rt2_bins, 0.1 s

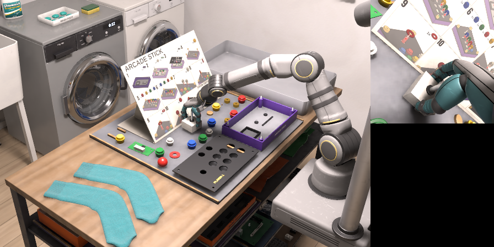R 603 47 49, 0 0 -100, 100 -9 0, 48, tips 13 9 105, 17 69 105, 3 69 105. Base. Camera -285 1227 1023, 51 -66 -55, -79 -62 1

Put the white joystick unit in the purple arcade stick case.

0 119 123 141 128 128 130 150 128 128 128 128 128 128 128 128 128 128 128 128
